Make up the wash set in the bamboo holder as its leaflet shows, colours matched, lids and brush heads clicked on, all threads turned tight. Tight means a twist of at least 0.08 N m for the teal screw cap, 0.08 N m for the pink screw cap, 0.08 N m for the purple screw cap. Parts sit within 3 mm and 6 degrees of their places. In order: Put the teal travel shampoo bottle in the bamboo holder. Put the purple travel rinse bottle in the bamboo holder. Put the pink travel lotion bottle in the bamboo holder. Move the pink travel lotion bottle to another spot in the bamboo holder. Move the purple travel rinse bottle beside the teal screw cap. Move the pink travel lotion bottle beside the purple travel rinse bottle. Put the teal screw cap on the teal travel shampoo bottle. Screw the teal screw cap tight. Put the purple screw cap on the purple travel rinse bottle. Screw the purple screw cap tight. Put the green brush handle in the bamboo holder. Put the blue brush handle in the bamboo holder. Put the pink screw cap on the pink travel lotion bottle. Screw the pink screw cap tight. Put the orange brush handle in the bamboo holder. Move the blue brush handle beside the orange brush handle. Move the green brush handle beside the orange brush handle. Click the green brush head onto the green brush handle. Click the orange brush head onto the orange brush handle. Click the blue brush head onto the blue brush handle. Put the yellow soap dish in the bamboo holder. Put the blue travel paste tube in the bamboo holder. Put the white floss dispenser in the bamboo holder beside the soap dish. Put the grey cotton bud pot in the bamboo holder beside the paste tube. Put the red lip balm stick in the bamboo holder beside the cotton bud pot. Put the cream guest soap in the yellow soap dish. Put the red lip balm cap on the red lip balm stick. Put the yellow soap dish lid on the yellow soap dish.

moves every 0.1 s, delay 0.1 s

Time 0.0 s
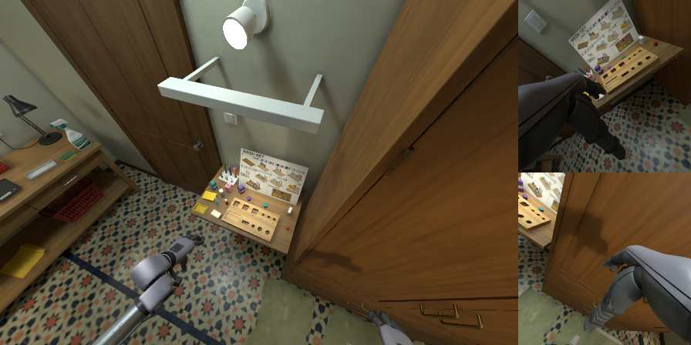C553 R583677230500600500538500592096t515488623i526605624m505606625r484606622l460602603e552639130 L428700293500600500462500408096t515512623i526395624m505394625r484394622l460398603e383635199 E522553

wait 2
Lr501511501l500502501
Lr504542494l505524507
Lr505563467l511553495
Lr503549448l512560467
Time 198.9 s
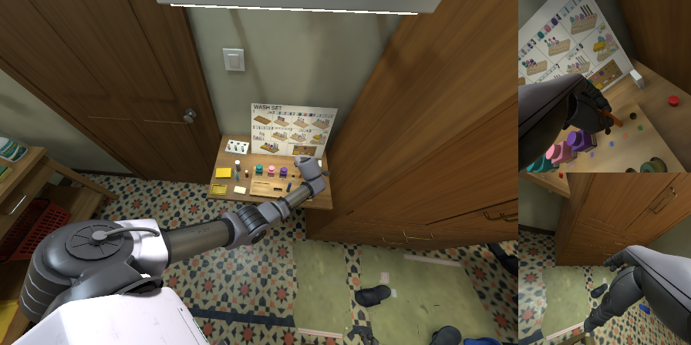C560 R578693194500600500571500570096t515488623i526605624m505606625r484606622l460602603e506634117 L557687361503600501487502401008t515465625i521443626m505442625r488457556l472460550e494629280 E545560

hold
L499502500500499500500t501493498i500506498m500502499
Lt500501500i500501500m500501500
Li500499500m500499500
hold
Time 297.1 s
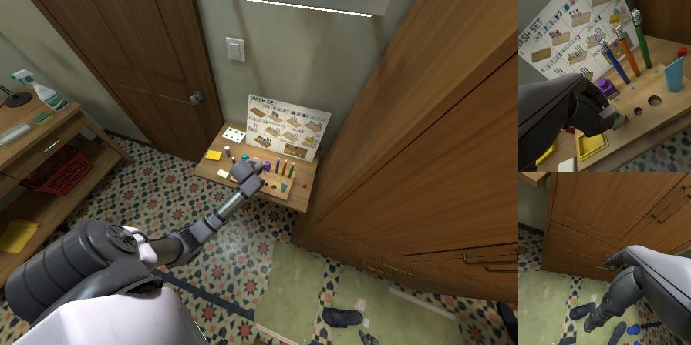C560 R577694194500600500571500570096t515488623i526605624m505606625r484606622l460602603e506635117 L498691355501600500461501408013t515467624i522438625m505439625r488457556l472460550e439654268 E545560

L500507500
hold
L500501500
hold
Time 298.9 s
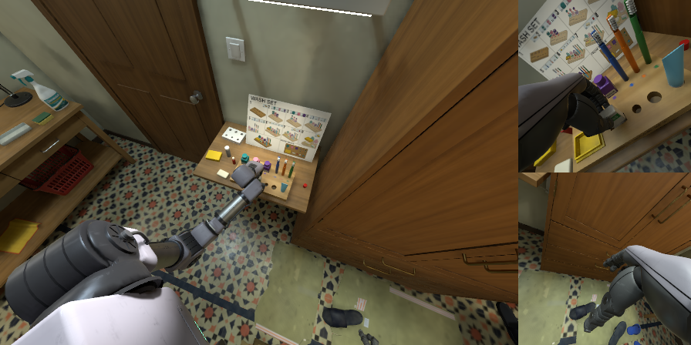C560 R577694193500600500571500570096t515488623i526605624m505606625r484606622l460602603e506635117 L498694355499600504460504408014t514467624i522438625m505439625r488457556l472460550e440655265 E545560

L500505501
L500505500
L500505500
L500507499
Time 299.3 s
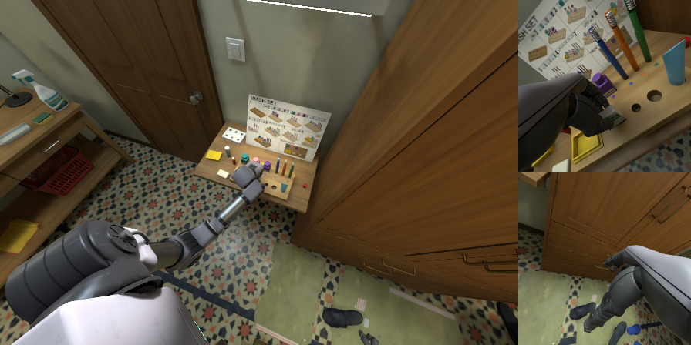C560 R577694194500600500571500570096t515488623i526605624m505606625r484606622l460602603e506635117 L498696355499600504460504408013t514467624i522438625m505439625r488457556l472460550e440655265 E545560

L500506500
L500505500
L500505500
L500506500
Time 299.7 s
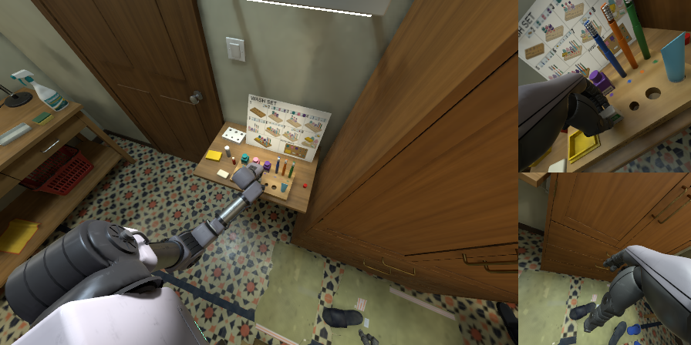C560 R577694194500600500571500570096t515488623i526605624m505606625r484606622l460602603e506635117 L498699355499600504460504408014t514467624i522438625m505439625r488457556l472460550e440655265 E545560

L500506500
L500505500t502487496
L500504500
L500503500
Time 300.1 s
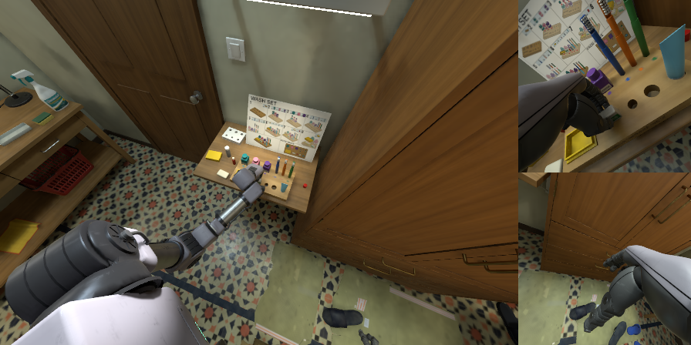C560 R577694194500600500571500570096t515488623i526605624m505606625r484606622l460602603e506635117 L498701355499600504460504408014t514467624i522438625m505439625r488457556l472460550e440655265 E545560

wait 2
Lt502491497i500504499m500506498
Lt501497499i500501499m500502499
Lt500501500i500499500m500499500
hold
Li500499500m500499500
Lt500501500i500499500m500499500
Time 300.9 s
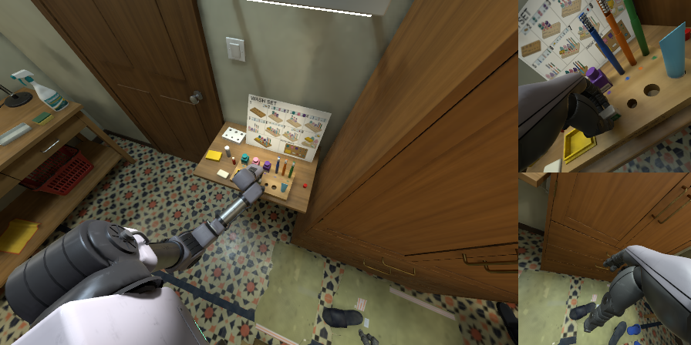C560 R577694194500600500571500570096t515488623i526605624m505606625r484606622l460602603e506635117 L498702355499600504460504408017t514469624i522437625m505438626r488457556l472460550e440655265 E545560

Lt500503500i500497500m500497500
Lt500505500i500496500m500496500
Lr500501502l500501502
Lr500501505l501502505
L500498500t501501500i500499501m500499500r500501505l501502506
